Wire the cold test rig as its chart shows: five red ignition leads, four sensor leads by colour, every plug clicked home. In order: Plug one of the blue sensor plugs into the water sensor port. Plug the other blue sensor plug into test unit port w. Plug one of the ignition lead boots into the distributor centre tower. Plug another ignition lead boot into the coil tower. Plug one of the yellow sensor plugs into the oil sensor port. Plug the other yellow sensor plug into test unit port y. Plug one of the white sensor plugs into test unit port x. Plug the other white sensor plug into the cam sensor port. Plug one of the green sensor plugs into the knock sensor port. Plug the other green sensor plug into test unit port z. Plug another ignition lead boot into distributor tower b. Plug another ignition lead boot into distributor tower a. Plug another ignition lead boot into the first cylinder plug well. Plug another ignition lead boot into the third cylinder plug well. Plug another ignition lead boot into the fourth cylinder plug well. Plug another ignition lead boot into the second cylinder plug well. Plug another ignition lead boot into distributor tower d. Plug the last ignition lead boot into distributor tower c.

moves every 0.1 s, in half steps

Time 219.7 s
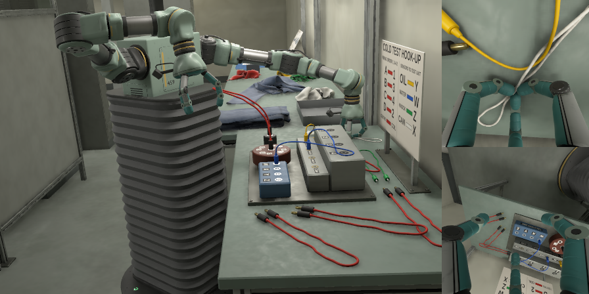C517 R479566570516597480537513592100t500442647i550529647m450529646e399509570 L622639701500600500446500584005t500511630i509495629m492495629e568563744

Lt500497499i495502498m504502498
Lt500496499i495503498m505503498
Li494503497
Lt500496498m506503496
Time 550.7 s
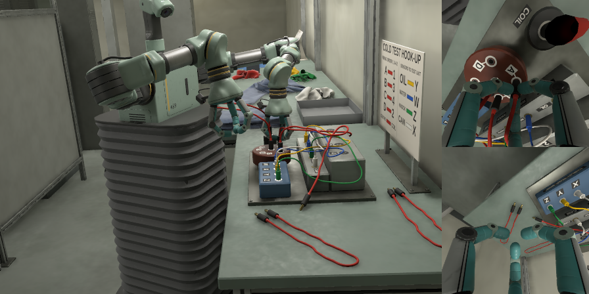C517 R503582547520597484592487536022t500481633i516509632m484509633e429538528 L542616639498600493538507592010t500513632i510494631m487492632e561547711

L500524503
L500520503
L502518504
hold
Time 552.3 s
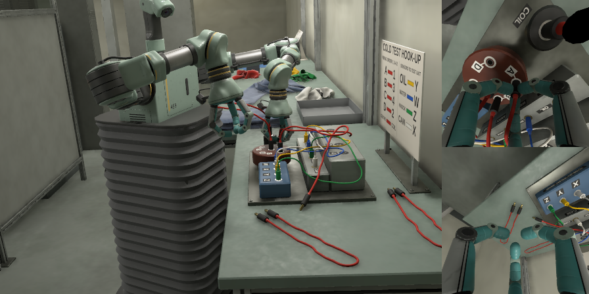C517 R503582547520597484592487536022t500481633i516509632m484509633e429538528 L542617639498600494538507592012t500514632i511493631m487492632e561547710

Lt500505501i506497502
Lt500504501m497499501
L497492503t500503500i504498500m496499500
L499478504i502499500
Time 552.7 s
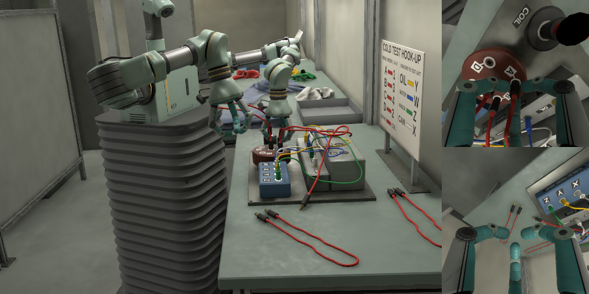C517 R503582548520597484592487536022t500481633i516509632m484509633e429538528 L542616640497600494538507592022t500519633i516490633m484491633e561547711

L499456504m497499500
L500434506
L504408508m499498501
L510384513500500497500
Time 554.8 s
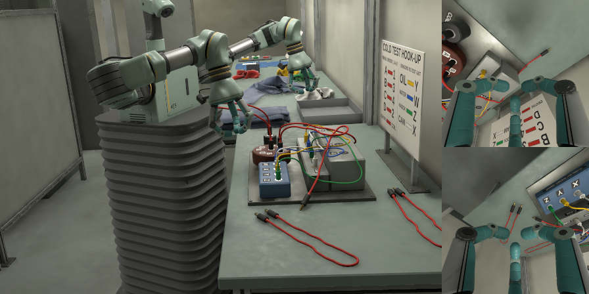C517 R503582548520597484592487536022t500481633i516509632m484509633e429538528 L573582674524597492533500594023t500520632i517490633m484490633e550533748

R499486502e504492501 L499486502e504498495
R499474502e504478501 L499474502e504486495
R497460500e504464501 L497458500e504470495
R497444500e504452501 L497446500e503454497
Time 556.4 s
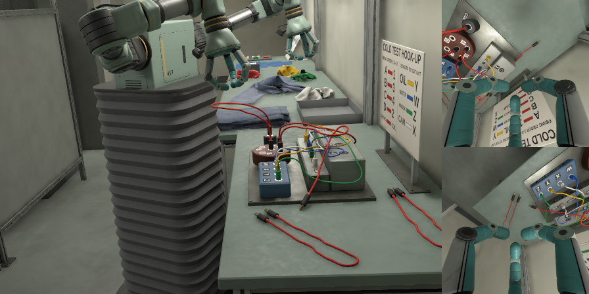C517 R503550548520597484592487536022t500481633i516509632m484509633e429508529 L573550674524597492533500594023t500520632i517490633m484490633e550504748

R497440503e504442501 L497440503e503444497
R496442502e504444501 L497442500e503444497
R496442502e504446501 L497444500e503446497
R497448500e506452500 L497450500e503450497
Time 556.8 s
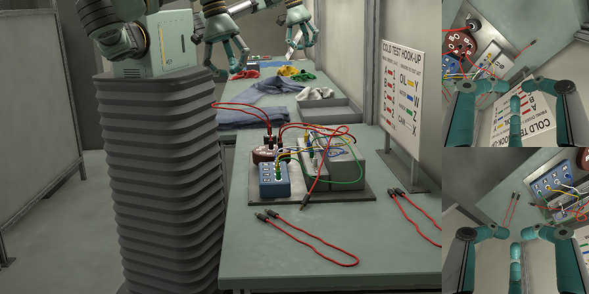C517 R503542548520597484592487536022t500481633i516509632m484509633e429499529 L573542674524597492533500594023t500520632i517490633m484490633e550494748

R499458502e504458498 L497458500e504458498
R499474502 L499474502e504472498
hold
hold
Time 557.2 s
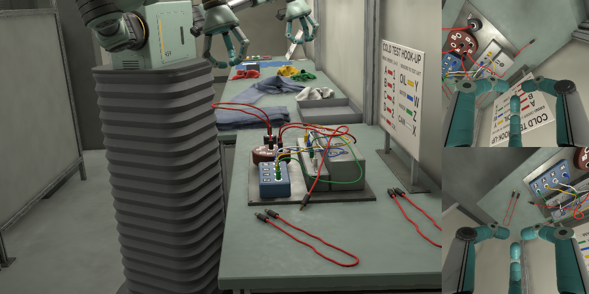C517 R503537548520597484592487536022t500481633i516509632m484509633e429493528 L574537674524597492533500594023t500520632i517490633m484490633e550489748

hold
hold
hold
hold
B500500499
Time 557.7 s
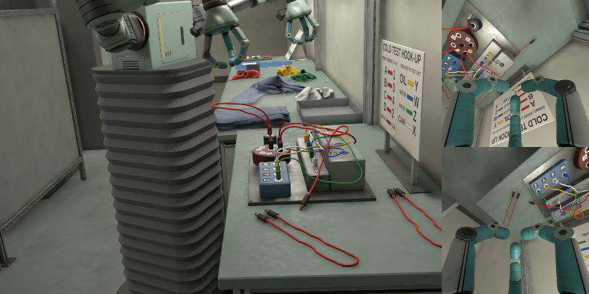C517 R503537548520597484592487536022t500481633i516509632m484509633e429493528 L574537674524597492533500594023t500520632i517490633m484490633e550489748

B502497490
B505492475
B508487457
B509483443
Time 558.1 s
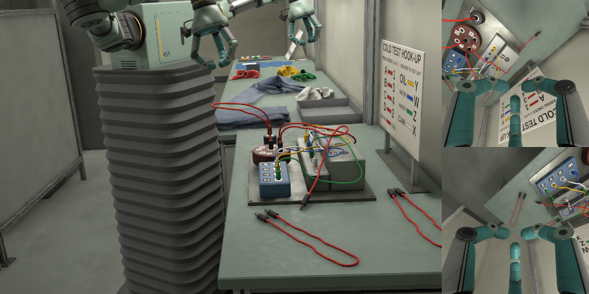C517 R494536540518597482595488528022t500481633i516509632m484509633e420493526 L574537660523597489541500591023t500520632i517490633m484490633e555489738

B511480432
B512477427
L493494502 B513477426
B512478430
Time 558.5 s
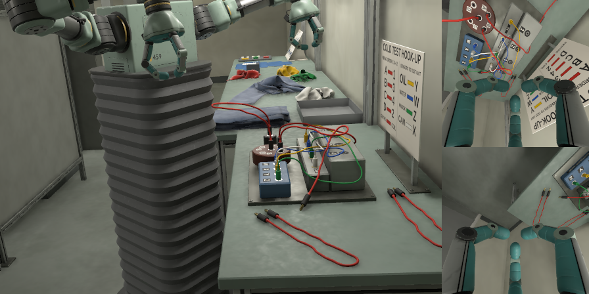C517 R465537518514597479599487509022t500481633i516509632m484509633e392493522 L568537620521597486558500581023t500520632i517490633m484490633e565489703

B510482437
B508485450
B506490466
B503495484
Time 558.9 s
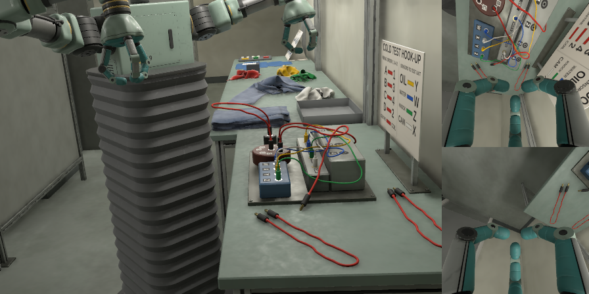C517 R445537510512597477599487496022t500481633i516509632m484509633e371493522 L560537597519597483568499573023t500520632i517490633m484490633e569488677

hold
hold
hold
hold
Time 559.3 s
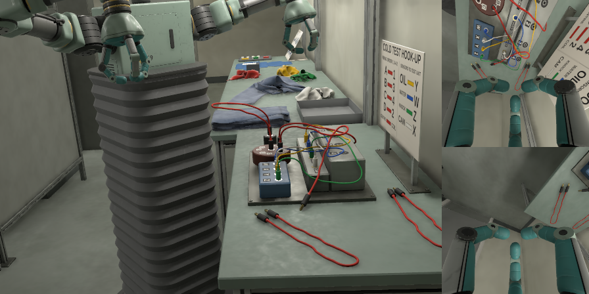C517 R446536511512597477599487496022t500481633i516509632m484509633e370493522 L561537598519597483568500573023t500520632i517490633m484490633e569489676

hold
hold
hold
hold
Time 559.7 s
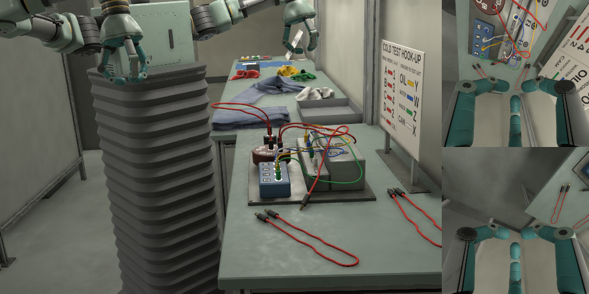C517 R446537510512597477599487496022t500481633i516509632m484509633e370493522 L561537597519597483568500573023t500520632i517490633m484490633e569489675

hold
L504480511503496500500t500501501i501499500m498499500
L512462523507492501500
L527446552515486504500t500501500
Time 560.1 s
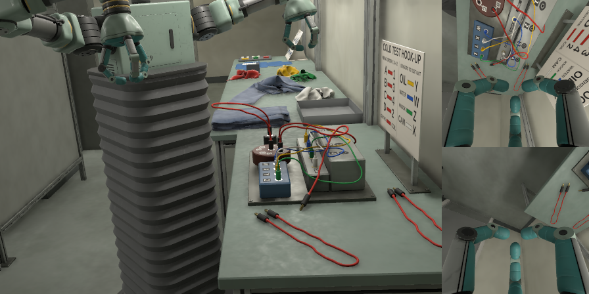C517 R446537510512597477599487496022t500481633i516509632m484509633e370493522 L562534600519597485567498575025t500520633i518490633m482490633e568487676

L545444583522480505500
L559456610526474506500
L570472625527474505500
L572492632527474505500
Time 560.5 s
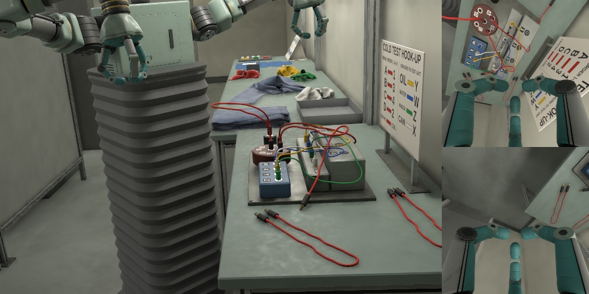C517 R446537510512597477599487496022t500481633i516509632m484509633e370493522 L571527616517599501556490582026t500521632i518489633m482489633e566483684

L575508634527474502500
L573522633526476501500
L573532630527476499500
L570544628524478499500
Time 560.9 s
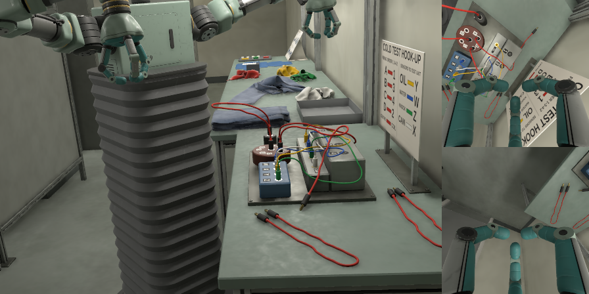C517 R446537510512597477599487496022t500481633i516509632m484509633e370493522 L582530635515598514547480586026t500521632i518489633m482489633e565486696

L568554623525478498500
L565566621524478497500
L564576617524480497500
L560586611522480495500
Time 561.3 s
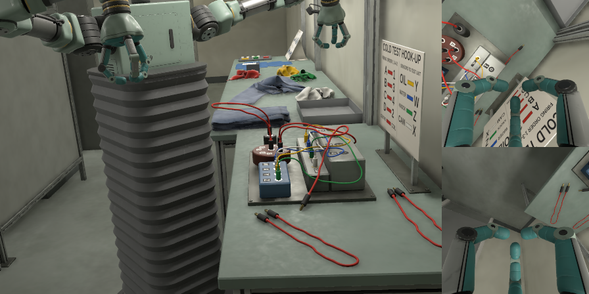C517 R446537510512597477599487496022t500481633i516509632m484509633e370493522 L593540655513595529536469588026t500521632i518489633m482489633e564494705

L557596606521482497500
L552604599519484496500
L549612594519484496500
L544620584518486494500
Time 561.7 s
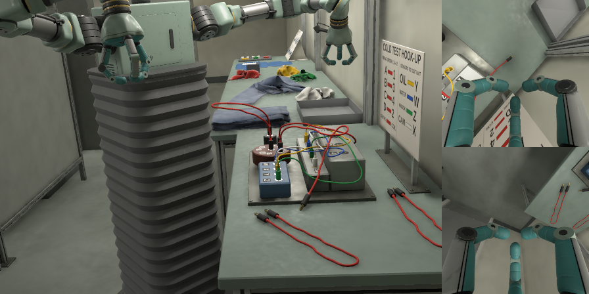C517 R446537510512597477599487496022t500481633i516509632m484509633e370493522 L603559674510590542526457587026t500521632i518489633m482489633e564504711

L539626578518486494500
L534634568515488494500
L530638560515488494500
L525644550512490495500
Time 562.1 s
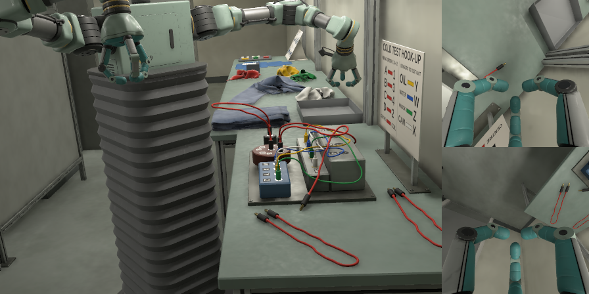C517 R446537510512597477599487496022t500481633i516509632m484509633e370493522 L608579684508586550519449584026t500521632i518489633m482489633e564511711

L522648542511492493500
L517650535510494495500
L514652527508494494500
L510654519507496495500e519570422
